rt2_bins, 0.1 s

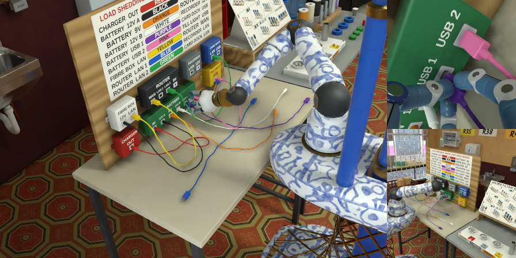R 622 26 66, 89 1 -45, -45 3 -89, 6, tips 0 -6 140, 13 4 145, -14 4 145. Base. Camera -273 1089 975, 52 -61 -60, -80 -60 -8

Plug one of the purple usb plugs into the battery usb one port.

0 128 128 128 129 127 128 255 128 128 128 128 128 128 128 128 128 128 128 128
